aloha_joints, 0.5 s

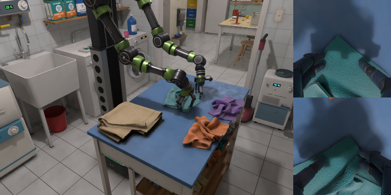R joints -8 25 56 35 -60 115, 635 -88 882, -1 -1 -100, -50 -87 1, 64, tips 0 -41 145, 12 41 146, -12 40 146. L joints -6 24 57 33 -58 119, 640 111 880, -1 2 -100, 58 -82 -3, 65, tips 0 42 145, 12 -40 146, -12 -41 146. Torso joints 780. Base. Camera 1110 -1167 1638, -51 70 -51, 82 57 -3
[-0.109, 0.426, 0.991, 0.581, -1.012, 2.082, 0.52, 0.000, 0.042, 0.145, 0.012, -0.040, 0.146, -0.012, -0.041, 0.146, -0.141, 0.433, 0.984, 0.615, -1.045, 2.015, 0.51, 0.000, -0.041, 0.145, 0.012, 0.041, 0.146, -0.012, 0.040, 0.146, 0.780, 0.000, 0.000, 0.000]

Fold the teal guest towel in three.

[-0.105, 0.447, 0.931, 0.600, -0.984, 2.052, 0.52, 0.000, 0.042, 0.145, 0.012, -0.040, 0.146, -0.012, -0.041, 0.146, -0.141, 0.449, 0.924, 0.631, -1.011, 1.986, 0.53, 0.000, -0.042, 0.146, 0.012, 0.041, 0.146, -0.012, 0.042, 0.147, 0.780, 0.000, 0.000, 0.000]
